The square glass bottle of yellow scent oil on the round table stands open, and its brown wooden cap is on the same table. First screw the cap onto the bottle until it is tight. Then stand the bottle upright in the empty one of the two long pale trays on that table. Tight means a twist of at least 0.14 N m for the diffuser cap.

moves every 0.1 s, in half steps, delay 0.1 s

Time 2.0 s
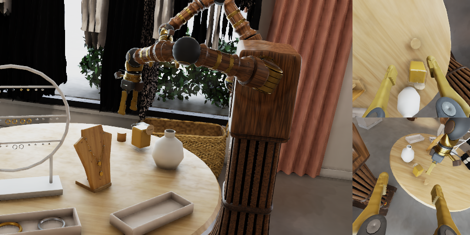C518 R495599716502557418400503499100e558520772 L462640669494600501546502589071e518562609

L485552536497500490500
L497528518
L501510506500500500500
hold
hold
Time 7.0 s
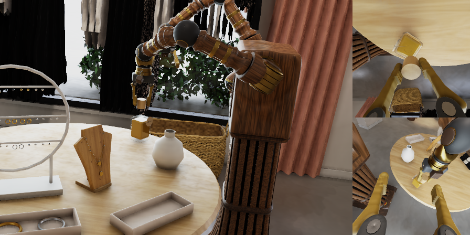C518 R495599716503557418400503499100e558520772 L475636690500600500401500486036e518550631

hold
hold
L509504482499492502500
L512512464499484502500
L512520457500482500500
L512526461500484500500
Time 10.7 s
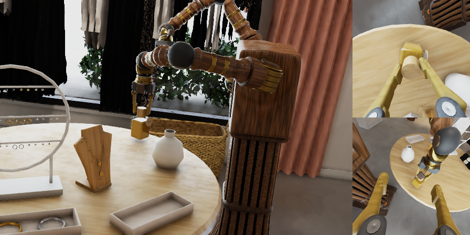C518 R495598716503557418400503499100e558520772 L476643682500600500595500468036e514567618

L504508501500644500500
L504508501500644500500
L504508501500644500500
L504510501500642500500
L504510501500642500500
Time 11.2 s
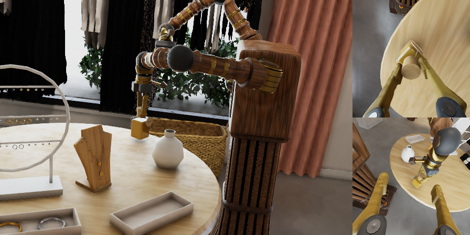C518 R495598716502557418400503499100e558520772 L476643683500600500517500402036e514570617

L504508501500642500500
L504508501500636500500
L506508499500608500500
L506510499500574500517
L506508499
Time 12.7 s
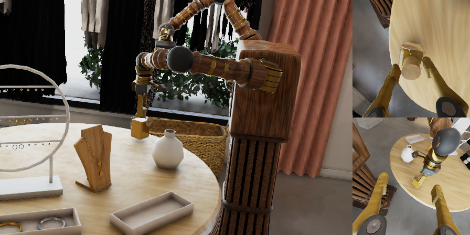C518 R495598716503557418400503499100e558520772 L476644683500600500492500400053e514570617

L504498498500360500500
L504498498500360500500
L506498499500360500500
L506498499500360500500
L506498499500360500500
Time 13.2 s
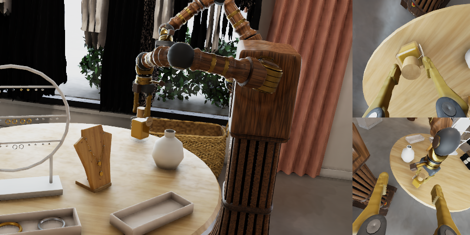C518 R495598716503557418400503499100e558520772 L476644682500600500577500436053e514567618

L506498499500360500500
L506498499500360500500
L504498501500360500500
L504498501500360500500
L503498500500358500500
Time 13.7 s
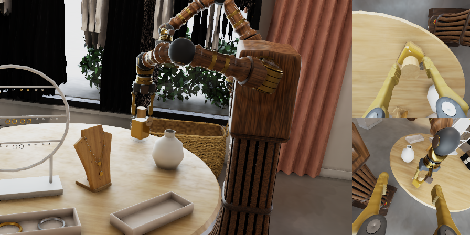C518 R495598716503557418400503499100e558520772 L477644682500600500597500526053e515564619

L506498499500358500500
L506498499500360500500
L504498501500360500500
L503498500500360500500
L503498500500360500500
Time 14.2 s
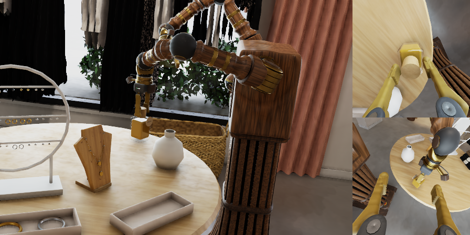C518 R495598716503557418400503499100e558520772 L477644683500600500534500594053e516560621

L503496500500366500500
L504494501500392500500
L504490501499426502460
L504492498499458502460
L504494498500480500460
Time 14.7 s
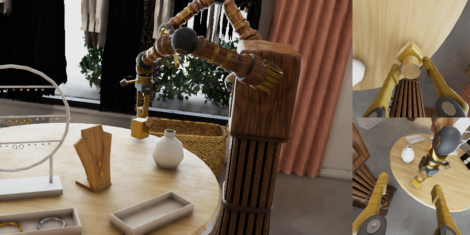C518 R495598716503557418400503499100e558520772 L477643683500600500455500589050e517555624

L503496500500492500463
L503498500
L504500501
hold
L504502498
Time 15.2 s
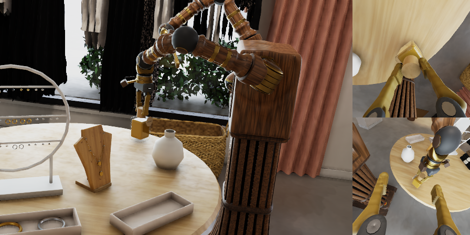C518 R495598716503557418400503499100e558520772 L477643683500600500447500585036e517555624

hold
L504504498
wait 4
L504506498500522500500
L504508498500562500500
L504510498500598500500
L504512498500622500500
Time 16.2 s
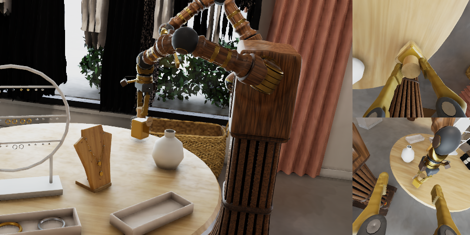C518 R495598716502557418400503499100e558520772 L477643683500600500462500593036e517555624

L504512498500632500500
L504510498500634500500
L503510500500636500500
L503512500500636500500
L503512500500636500500
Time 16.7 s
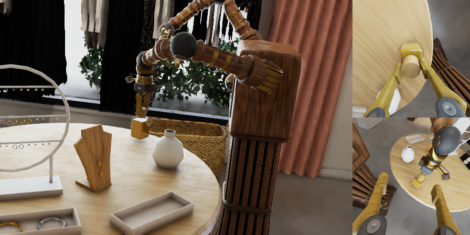C518 R495598716502557418400503499100e558520772 L477643682500600500547500588036e516560621

L503512500500636500500
L503512500500636500500
L503512500500636500500
L504512501500636500500
L504512501500638500500
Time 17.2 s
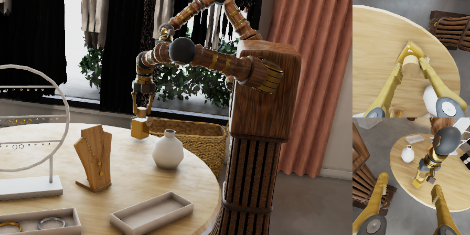C518 R495598716502557418400503499100e558520772 L476643682500600500600500507036e515564619

L504514501500638500500
L504514501500638500500
L504516501500624500500
L504516501500602500500
L506516502500582500500
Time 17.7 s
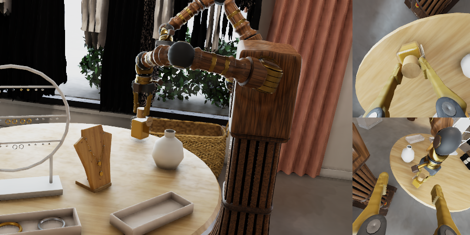C518 R495598716502557418400503499100e558520772 L476643682500600500570500428036e514567618

L506516502500570500500
L506518502500566500500
L507518500500564500500
L507518500500562500500
L507518500500562500500
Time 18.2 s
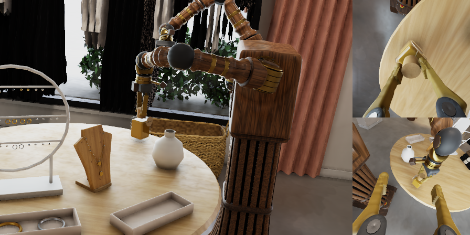C518 R496598716502557418400503499100e558520772 L476643682500600499535500407036e514568618

L507518500500562500500
L507518500500562500500
L507518500501562498500
L507518500501562498500
L507518500501556498500
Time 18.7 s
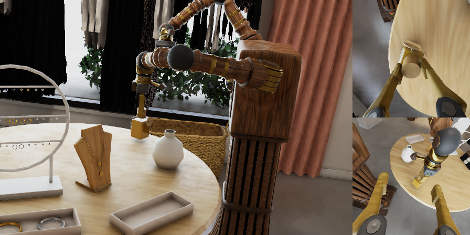C518 R496598716502557418400503499100e558520772 L476643683499600500492500400036e514569617

L507518500500546497500
R503500500 L502500497500488500500
hold
hold
hold
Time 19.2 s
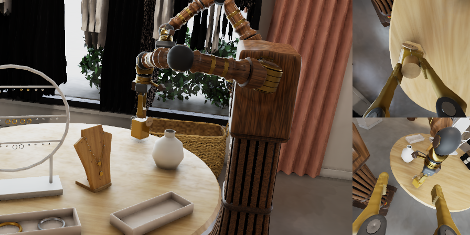C518 R495599716503557418400503499100e558520772 L476643683499600500486500401036e514570617

hold
hold
L503500500500500500522
hold
hold
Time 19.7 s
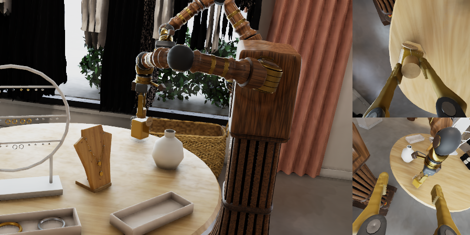C518 R495599716503557418400503499100e558520772 L476644683500600500489500401051e514570617

hold
L506496499500492503514
L506496499502476504500
L504496498505452506508
L504498498511424508500
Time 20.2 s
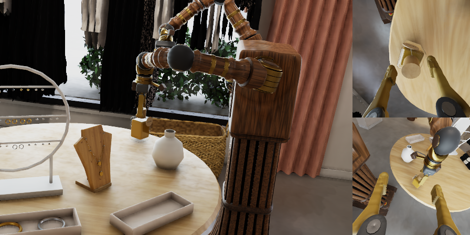C518 R495599716503557418400503499100e558520772 L476643683498600501500501400076e514569616

L504500498516400509504
L506502499520386510500
L504502501524378508505
L504504501528374506500
L506504499532374504504
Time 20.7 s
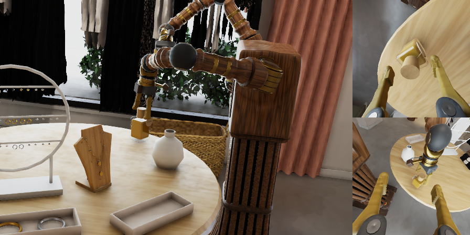C518 R495599716503557418400503499100e558520772 L476644683489599508561513422085e516567612

L506504499535374504500e504518478
L506504499537376500504
L506504499541376498500
L504506501545378496505
L506508499551380496500
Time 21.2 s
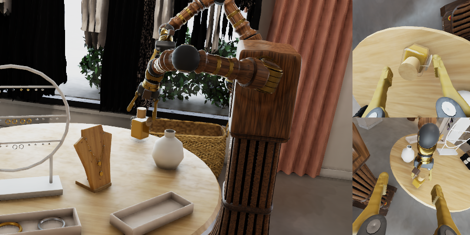C518 R495599716503557418400503499100e558520772 L476645682475595518597524508098e518568605

L504512501555386496500
L503518502560400500500e508558466
L499528504561420508500e509578464
L495542506559444522500e513598460
Re469522492 L494548508556464529500e519614462
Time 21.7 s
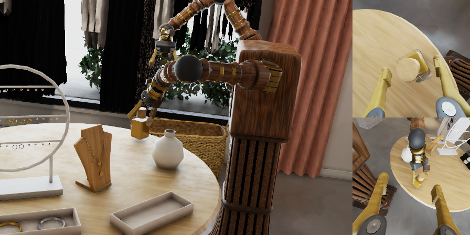C518 R495599716503557418400503499100e558520772 L475649683459586531573510568098e521574598

L496546509549476532500
L500538507540486527460
L502524504526492519460
L503512502513496512460
L502504501505498506460
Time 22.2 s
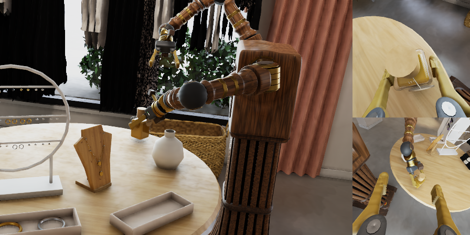C518 R495599716503557418400503499100e558520772 L474657684441567545561500579072e526594590

L503502500502500501490
L502502501500500500490
L502504501500500500490
hold
hold
hold
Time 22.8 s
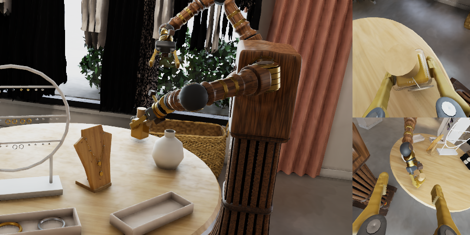C518 R496599716503557418400503499100e558520772 L474657684440566545561500579069e526595589

hold
L502482491
L502458477500496500500
L500430443499488494500
L501414408497478488500
L501414376496468485500
L500420357495464484500
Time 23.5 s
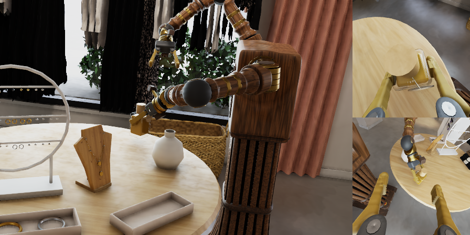C518 R495599716503557418400503499100e558520772 L473649677439568542556499583069e529589584

L501428346495460484500
L504434341495458484500
L506436339495458486500
L508438336495456486500
L514442335496456489500
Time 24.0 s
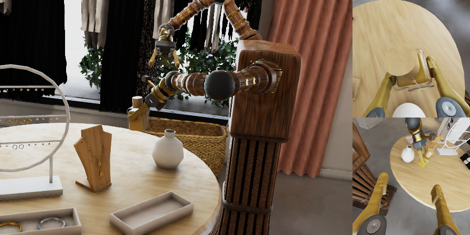C518 R495599716503557418400503499100e558520772 L472635648438575524533497595069e546579569

L520448333494456491500
L532460334495456494500
L542472334494454495500
L554486335494454498500
L561498336493454500500
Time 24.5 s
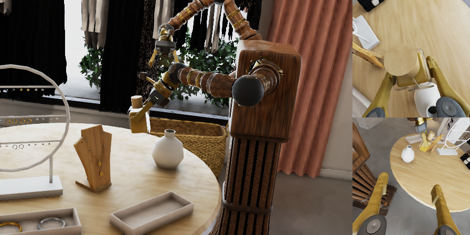C518 R495599716503557418400503499100e558520772 L475626615439579503503499600069e566580559

L567512338494454501500
L570520337495454504500
L568526339494456505500e578520493
L564528338492456507500e568514499
L558528336494456508500
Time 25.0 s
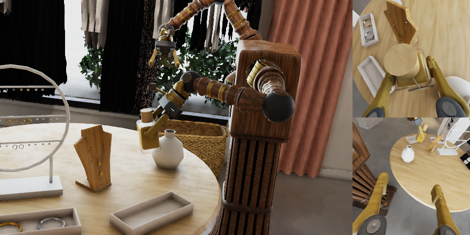C518 R495599716503557418400503499100e558520772 L486629583440578481473502596069e588589555

L550526333494456511500
L544526331493458512500
L539528332492458514500
L531532338492460517500
L524534348492464517500
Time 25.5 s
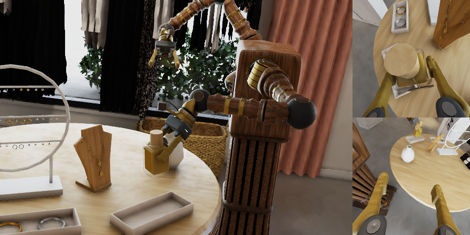C518 R495599716503557418400503499100e558520772 L495636547443571459444503583069e605593556

L518534379494472515500
L514530411494480511500
L510520450
L506508475
L503502492
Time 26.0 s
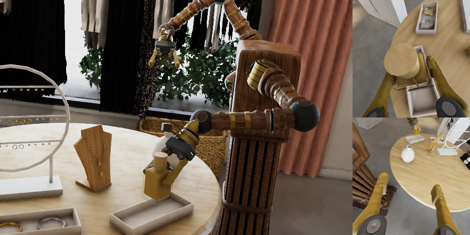C518 R495599716502557418400503499100e558520772 L497642527445565448431500573069e606594556

hold
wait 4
L503496502
hold
hold
L498510503500498500500
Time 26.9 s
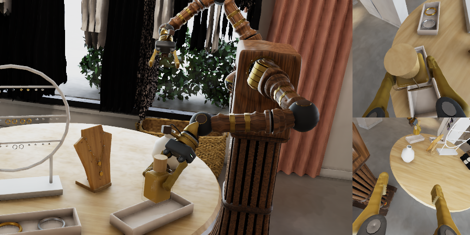C518 R495599716503557418400503499100e558520772 L497643526445565447431500572069e606594556

L492524507
L492542507
L496550505500498500500
L502548501
L504536501
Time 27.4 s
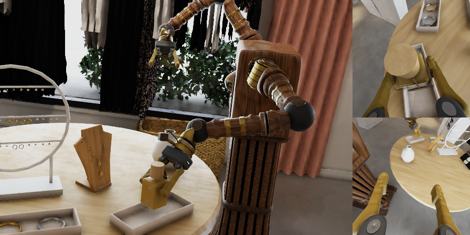C518 R495599716503557418400503499100e558520772 L495650527446565446430501571069e602594556

L503526502
L504518501
L504510501
hold
hold
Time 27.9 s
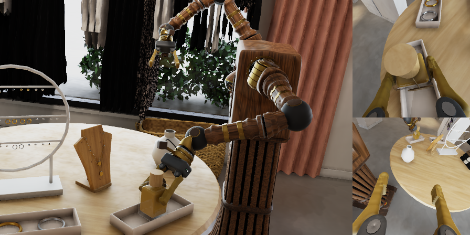C518 R495599716503557418400503499100e558520772 L495655527446565446430500571069e600594556

hold
L504494501
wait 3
L502496501499500502526
hold
hold
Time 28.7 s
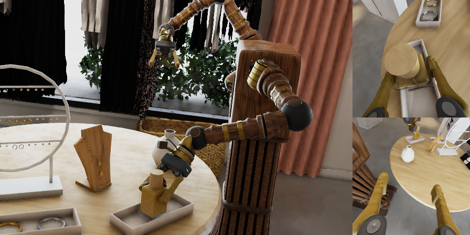C518 R495599716503557418400503499100e558520772 L495654527446565446430501571075e600594556

hold
L504500501500500500505
L511490508503500500500
L520480517
L530462527
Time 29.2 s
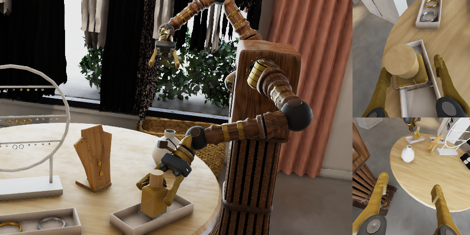C518 R495599716503557418400503499100e558520772 L496654527446565446429501571100e601594556

L538448536
L544432541
L548418546
L550408547
L550402547
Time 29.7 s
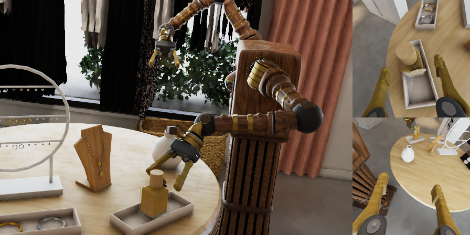C518 R495599716503557418400503499100e558520772 L502644534446565447429500571100e610596558

L543414540
L536432529
L524456518
hold
hold
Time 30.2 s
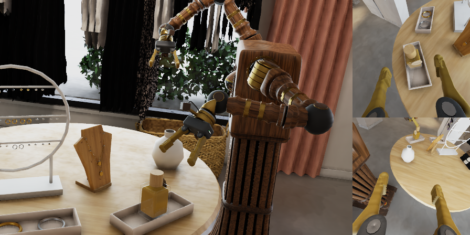C518 R495599716503557418400503499100e558520772 L510628541446565447429500571100e618597560

hold
L503498500
hold
hold
hold
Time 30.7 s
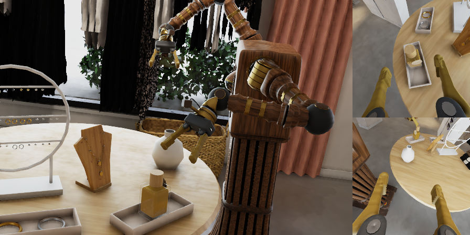C518 R495599716503557418400503499100e558520772 L510627542446565447429500571100e619597560

hold
hold
hold
hold
hold
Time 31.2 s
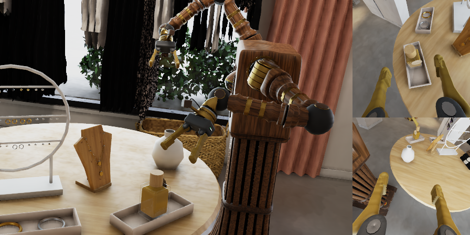C518 R495599716503557418400503499100e558520772 L510627542446565447429500571100e618597560

hold
hold
hold
hold
hold
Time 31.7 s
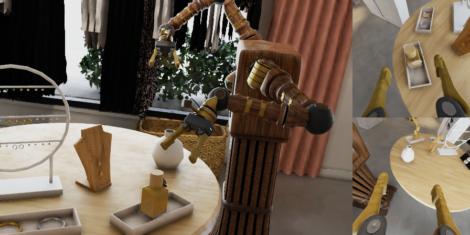C518 R495599716503557418400503499100e558520772 L510627542446565447429500571100e618597560

hold
hold
hold
hold
hold
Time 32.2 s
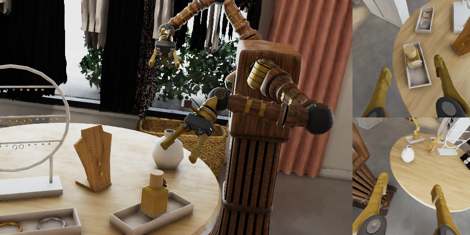C518 R495599716503557418400503499100e558520772 L510627542446565447429500571100e618597560

done
